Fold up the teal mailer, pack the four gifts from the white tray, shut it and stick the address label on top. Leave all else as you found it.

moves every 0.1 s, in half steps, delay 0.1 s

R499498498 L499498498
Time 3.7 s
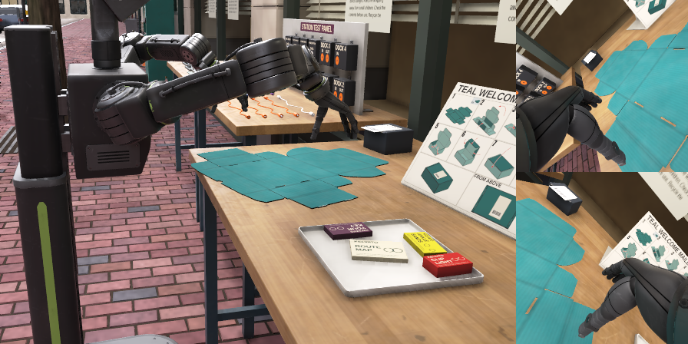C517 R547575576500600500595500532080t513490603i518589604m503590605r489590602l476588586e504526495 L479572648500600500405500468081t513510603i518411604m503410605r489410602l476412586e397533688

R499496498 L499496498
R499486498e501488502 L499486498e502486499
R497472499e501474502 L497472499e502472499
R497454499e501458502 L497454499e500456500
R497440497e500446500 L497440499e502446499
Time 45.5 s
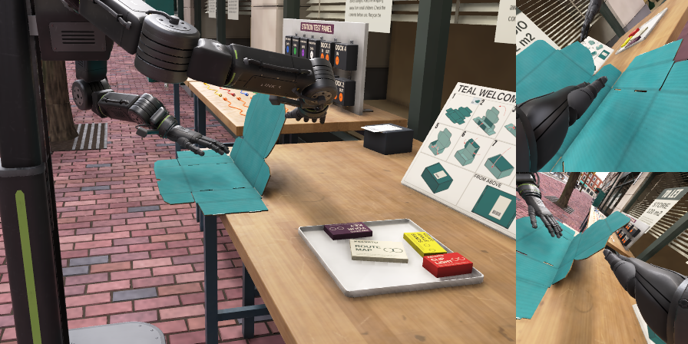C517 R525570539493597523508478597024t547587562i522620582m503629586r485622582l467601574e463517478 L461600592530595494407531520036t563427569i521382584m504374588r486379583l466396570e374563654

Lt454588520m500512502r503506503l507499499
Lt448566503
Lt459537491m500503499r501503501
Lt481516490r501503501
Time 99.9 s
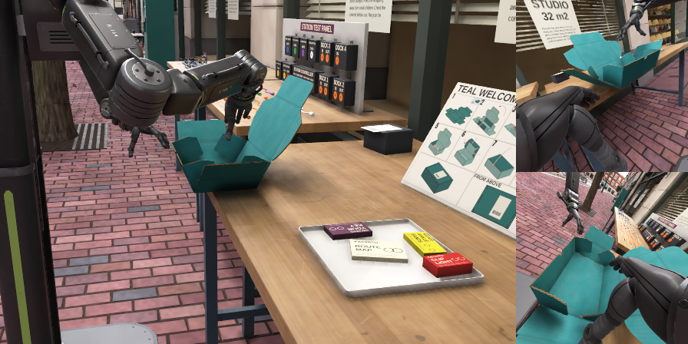C517 R484573566481598508495491599080t513469589i517610590m503611591r489611587l474606569e449536483 L416606650522582448405531509081t513518599i518404600m503403601r489403598l476405581e352516698

R554496352514510535500e504428450 L513498490474476505500
R554496352514510535500r500499501l500500501e513434466 L513498490474476505500
R551500365513514534500t499506505i500494505m500494505r500494505l502495506e517446479 L513496490474478505500
R545504383515522533500t499511509i500488509m500488509r500488509l502491510e515462489 L513496490473478503500
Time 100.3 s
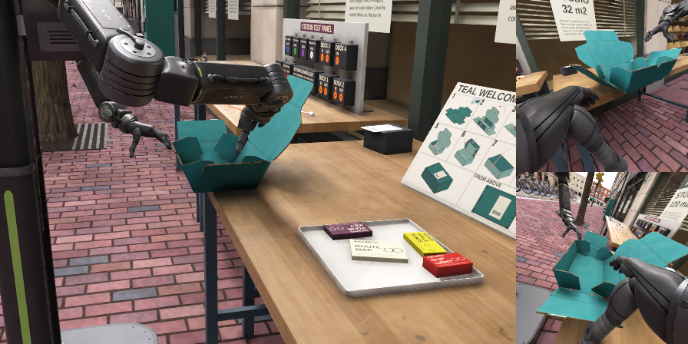C517 R491573544463591517503483599080t513469589i517610590m503611591r489611588l474606569e449525474 L418606648527575440404528492081t513518599i518404600m503403601r489403598l476406581e351519696

R536512411511530530500i500491507m500491507r500491507l501496504 L515496489473478503500
R526518437511538528500i500498501m500499500r500496503l501498502 L515496489474476505500
R517526464507542525500t501494496i500499501m500498501r500499501l500498502 L515494489476476504500
R512528483506546524500t500498499i500497502m500497502r500497502 L516494491474476505500
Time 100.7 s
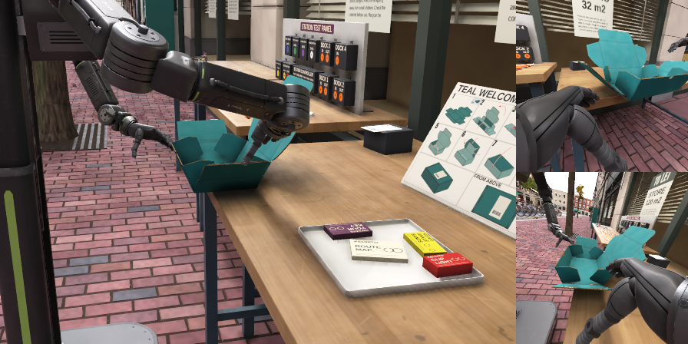C517 R497574528452582529520477595080t512480598i517600597m503601598r489601595l476598578e450521473 L421605646533567433406523477081t513518599i518404600m503403601r489403598l476406581e349522694

R510530498504548523500t500499499 L516494491474478505500
R509530505503548521500r500498501 L516492493474478505500
R510528508505550520500t500503502 L518492492474478505500e497516488
R509528511505550520500t500505503i500499501m500499501 L518490492473476503500e497516488
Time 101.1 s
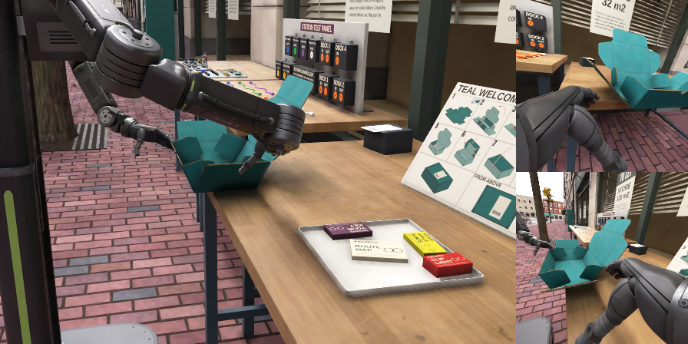C517 R499578527451575544545479587080t513478597i517598599m503599600r490599597l476596580e447522472 L424604644539558429409516463081t513518599i518404600m503403601r489403598l476406581e348525692

R512526512505550520500t501514505i500492503m500495501 L518490492473476503500e494516487
R513526514505548520500t500499500i501500500m500500501 L518490492473476503500
R514524516505548520500t500498499m500501500e472520495 L519490494474478505500
R516524517505548520500e468526497 L520490495474478505500
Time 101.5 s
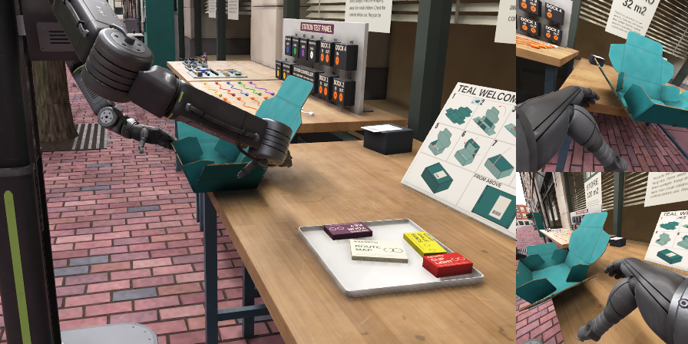C517 R502582529457568558568483571080t513486601i517593601m503596601r490598597l476596580e443524470 L427602643547549427414508450081t513518599i518404600m503403601r489403598l476406581e347527690

R517524519505550520500i500502499e467530500 L520490495476478504500
R520524520505550520500e468530502 L518490496476478504500
R519520518504546518500t500499500 L518490496477480504500
R518518516503542516500 L516490497480482505500
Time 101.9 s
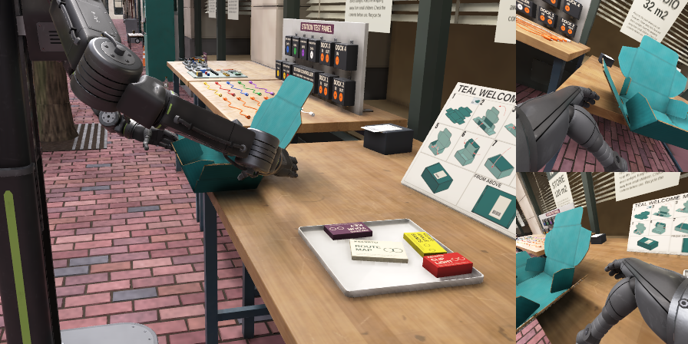C517 R505586533466563570586490550080t513482599i518598599m503598601r490598597l476596580e439528470 L431600642555540427420497439081t513518599i518404600m503403601r489403598l476406581e346530687

R515514513503532512500 L513492499484486503500
hold
hold
hold
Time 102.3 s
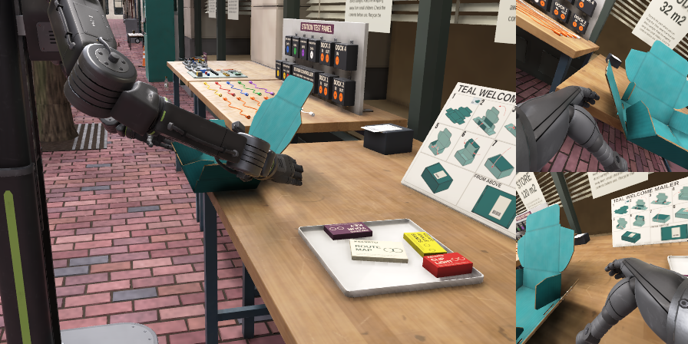C517 R508589535476559577594496533080t513481599i518598599m503598601r490598597l476596580e436530470 L433599642560534428426490434081t513518599i518404600m503403601r489403598l476406581e344531685

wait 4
R497496499 L497500499
hold
hold
hold
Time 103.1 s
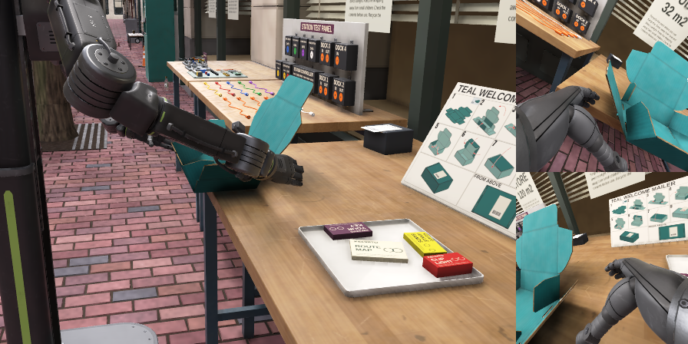C517 R508588535476559577595497532080t513481599i518598599m503598601r490598597l476596580e436530470 L433599642560534428426489433081t513518599i518404600m503403601r489403598l476406581e344532685

R498500501501500502500
R496508506505500502500 L507500497
R492520517513500505500 L518500492
R487536530523498507500e488566545 L535500484498500501500
R481550546532498512500e482588567 L546500479499502503500
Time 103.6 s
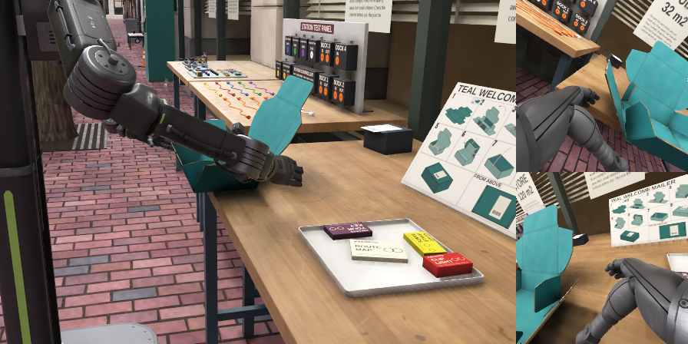C517 R508589536476557579595497532080t513481599i518598599m503598601r490598597l476596580e436531471 L434599641560534428426489433081t513518599i518404600m503403601r489403598l476406581e344532684

R474556564537498514500e483594583 L552500474497502503500
R469552582538498516500e483588589 L551500472
R466538595534498513500e483574583 L547498472
R465524597529498511500 L539498474501500502500
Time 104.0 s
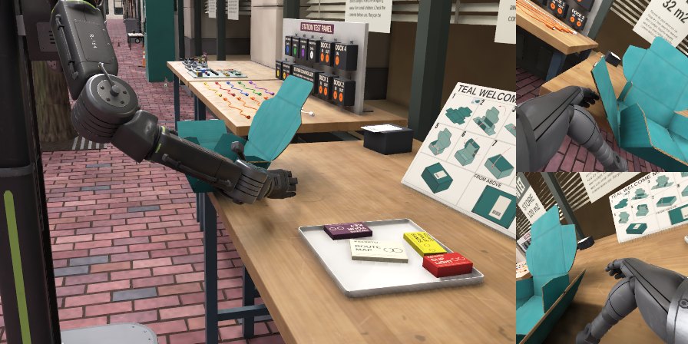C517 R505597545472540587595497532080t513481599i518598599m503598601r490598597l476596580e434545482 L442599638559534427426488434081t513518599i518404600m503403601r489403598l476406581e345538680

R469512587519500509500 L529496472504500500500
R475504571512500508500 L520494471509500500500
R481498555502500505500 L513492470510500498500e478530437
R485494544496500506500 L508492470510500498500e481524445
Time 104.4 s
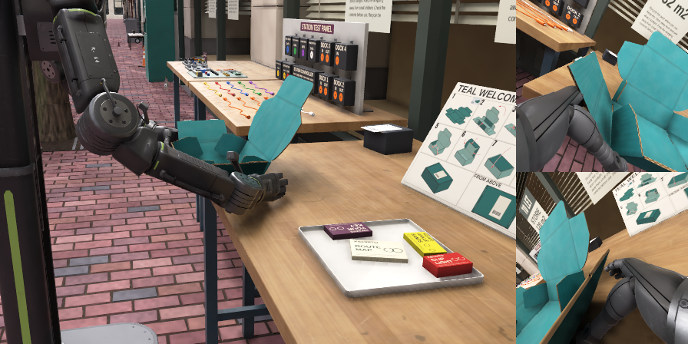C517 R500599559469526591595498532080t513481599i518598599m503598601r490598597l476596580e432553492 L447599633559536427426488434081t513518599i518403600m503403601r489403598l476406581e344544672

R485492540491500509500 L506492469510500498500e492518462
R487490539489500509500 L507494468511500499500e499514474
R487492539488500508500 L508494470509502500500
R489494538487500506500 L508496470508502503500
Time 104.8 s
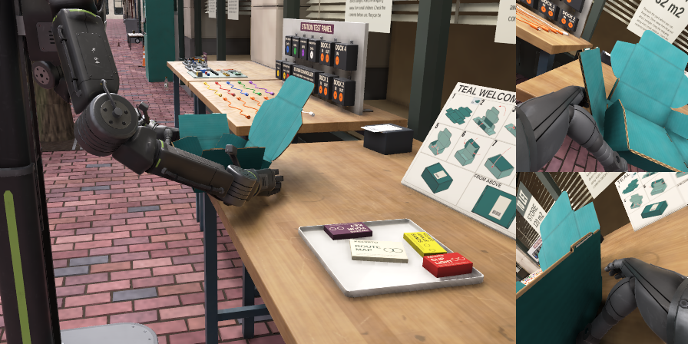C517 R498599566468528590594503533080t512480599i518598599m503598601r490598597l476596580e431552491 L449598629559539430426492433081t513518599i518403600m503403601r489403598l476406581e342548664

R488500536488500503500 L507500473506502504500
R488504532489500501500t501501500 L504504476503500507500
R492504521 L501506484i500502501
hold
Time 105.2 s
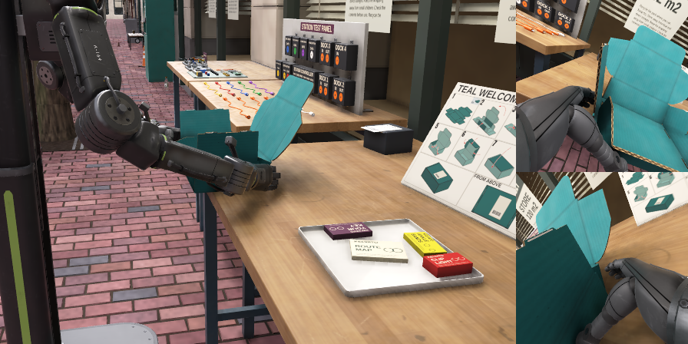C517 R497599571467533588594508533080t513480599i518598599m503598601r490598597l476596580e433551490 L450598625558542431426494433081t513518599i518402599m503403601r489403598l476406581e345548667

R496500506 L498502495501502502500
L498500496i501503501
Rt499501500
hold
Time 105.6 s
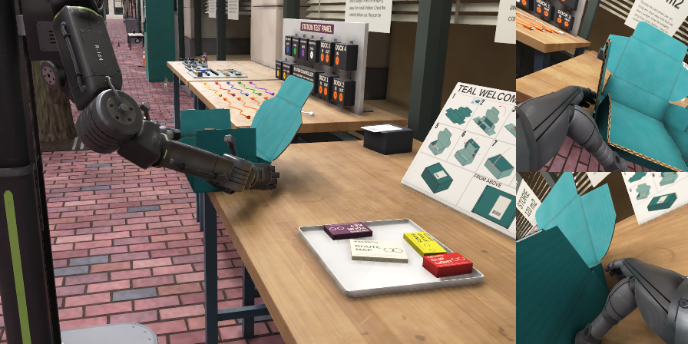C517 R496599572467534588594508533080t514480598i518598599m503598601r490598597l476596580e433551490 L450598623558544431426492433081t513518599i517402599m503403601r489403598l476406581e347548669

Li500503502
R498500501500498500500m500501499r500501500 Lm500499499r500499499l500499499
R498500505500492500500t499500500
R498502510499486498500
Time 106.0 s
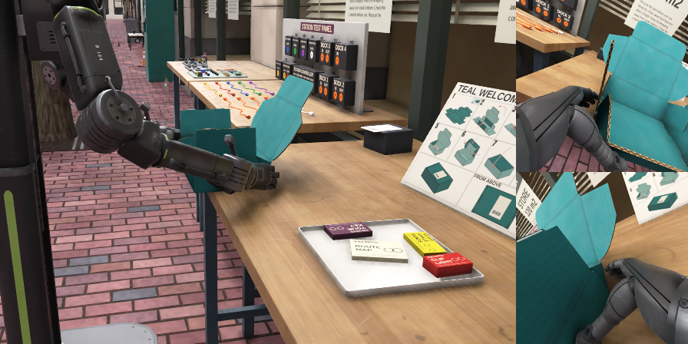C517 R496599573466534588594508533080t513481598i518598599m503598600r489599597l476596580e433551490 L450598623557544431426492434081t512518599i518402600m503403601r489402598l476406581e347548669

R499502512501482497500 L499500498498500501500
R497502512501478497500 L499502498
R496500515503472497500
R492498517502468495500 L499502498499498503500i500503501
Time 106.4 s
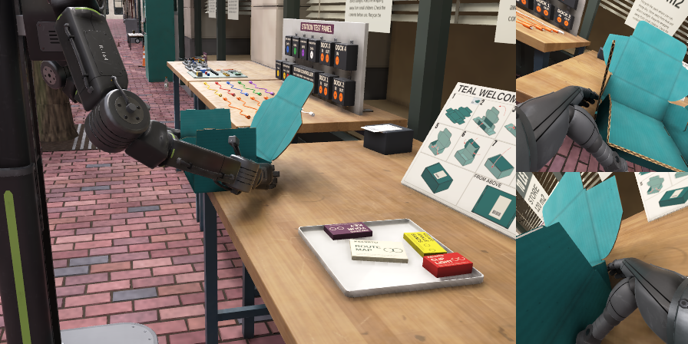C517 R496599574458534584590507542080t513481598i518598599m503599600r489600597l476596580e436551493 L450598623557544431426492433081t512518599i518403600m503402600r489402597l477406582e347548669

R491496519502464495500 L502500495502490504500
R489496520502464495500 L504500489502480504500i500503500
R489496518502462495500 L505500487503474503500
R488494517502462495500t500499500 L506500484503470503500
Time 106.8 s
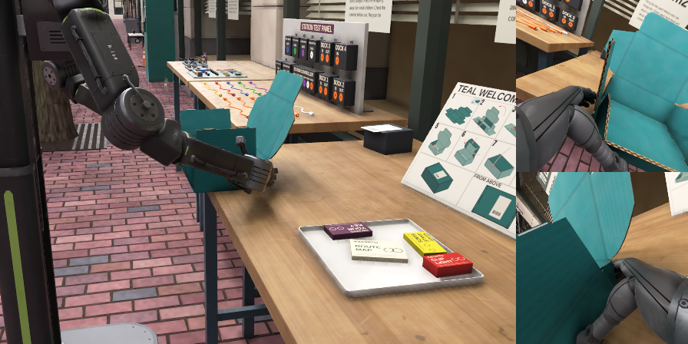C517 R494599577444534575581505559080t512481598i518598599m503599600r489600597l476596580e442551498 L451599623561545434430491429081t512518599i518404600m503402600r489402597l477406581e348549668

R488494517504462494500 L506500484503470503500t501501500
R486494517504462494500 L509500485504468505500i501501501
R486496517504462494500 L509500485504468505500i501500501
R485496516504462494500t501501500 L511498486504468505500
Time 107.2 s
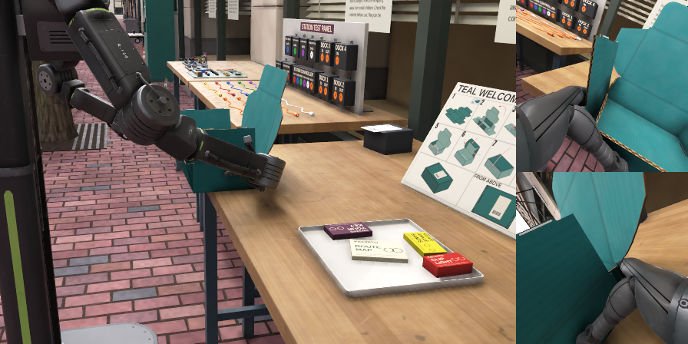C517 R492599579430535563567501574080t512480598i518598599m503599600r489600597l476596580e448550504 L452599621570547446443492418081t513519599i518403599m503402600r489402597l477406581e347552661

R485496516503462497500 L511498486503468503500
R486496513503466497500 L510498489503472503500t501499500
R489496509503476497500 L507500492
Rt502500500 L505500496501488502500i500502501
